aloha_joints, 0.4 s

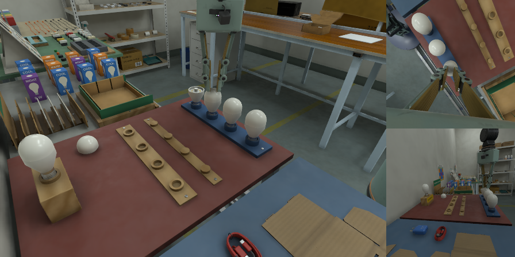R joints 62 29 116 0 34 -112, 340 -589 139, 1 -1 -100, 77 -64 1, 20. Torso joints 115. Base. Camera 813 -87 436, -51 -65 -57, -79 61 0
[1.086, 0.512, 2.024, 0.001, 0.593, -1.959, 0.12, 0.115, 0.000, 0.000, 0.000]

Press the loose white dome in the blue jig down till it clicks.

[1.074, 0.494, 2.000, 0.000, 0.635, -1.946, 0.34, 0.114, 0.000, 0.000, 0.000]
